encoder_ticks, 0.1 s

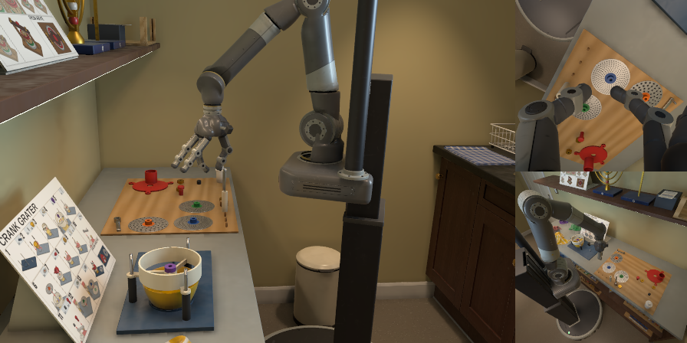R joints 10 2 20 134 -14 51 -56, 410 61 230, 0 1 -100, 61 79 1, 26, tips 0 -26 176, 30 125 157, 0 24 178, -30 125 157. Torso joints 790. Base. Camera -135 1534 672, 24 -93 -28, -96 -26 3
2166,2072,2279,3571,1889,2633,1412,26,0,-26,176,30,125,157,0,24,178,-30,125,157,790,0,0,2048

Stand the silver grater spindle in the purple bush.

2224,2076,2224,3568,1885,2628,1311,26,0,-25,176,30,126,157,0,24,178,-30,125,157,790,0,0,2048
